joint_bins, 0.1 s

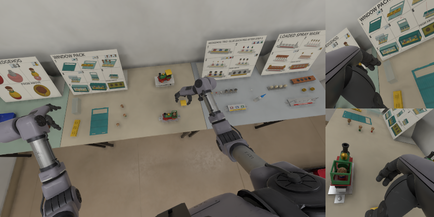R joints 16 16 81 51 -84 -45, 493 -277 96, -21 14 -97, 67 74 -3, 60, tips 15 9 125, 24 84 126, 5 84 125, -11 40 66, -27 38 60. L joints 24 25 91 24 -77 1, 592 424 250, 0 0 -100, -100 0 0, 96, tips 15 12 123, 26 -106 124, 5 -106 125, -16 -106 122, -40 -102 103. Torso joints 595. Base. Camera 212 -20 882, 34 -13 -93, -36 -93 0

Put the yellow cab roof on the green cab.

132 128 120 128 127 103 158 128 128 128 128 128 128 128 128 128 128 128 128 128 128 128 128 128 128 128 128 128 255 128 128 128 128 128 128 128 128 128 128 128 128 128 128 128 128 128 128 128
